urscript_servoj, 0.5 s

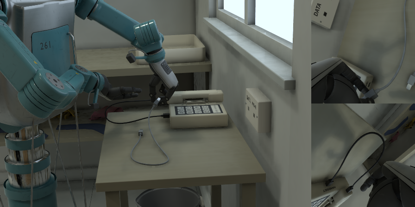R joints 58 15 -105 117 -16 -44 -40, 336 154 109, 83 55 -11, -53 71 -45, 28, tips 15 17 124, 15 76 125, 6 44 74. L joints 59 27 -64 111 42 -113 63, 421 136 93, -42 21 -88, -91 -6 42, 3, tips 16 -33 124, 16 -55 125, 6 -45 63. Torso joints 272. Base. Camera 991 -1257 511, -37 89 -27, 93 37 -4
servoj([1.0199, 0.2554, -1.8310, 2.0471, -0.2861, -0.7645, -0.6962]) # right
rq_move(181) # right
set_thumb([0.015, 0.017, 0.124]) # right
set_index([0.015, 0.076, 0.125]) # right
set_middle([0.006, 0.044, 0.074]) # right
servoj([1.0339, 0.4689, -1.1246, 1.9397, 0.7245, -1.9661, 1.0966]) # left
rq_move(248) # left
set_thumb([0.016, -0.033, 0.124]) # left
set_index([0.016, -0.055, 0.125]) # left
set_middle([0.006, -0.045, 0.063]) # left
set_torso([0.272])
set_base([0.000, 0.000, 0.0000])

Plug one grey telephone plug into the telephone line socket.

servoj([1.1005, 0.2648, -1.8400, 2.1041, -0.1901, -0.8234, -0.7336]) # right
set_index([0.015, 0.077, 0.125]) # right
servoj([1.3413, 0.4302, -1.4178, 1.7527, 1.1625, -2.0142, 0.8859]) # left
rq_move(255) # left
set_thumb([0.016, -0.045, 0.120]) # left
set_index([0.018, -0.043, 0.121]) # left
set_middle([0.006, -0.045, 0.062]) # left
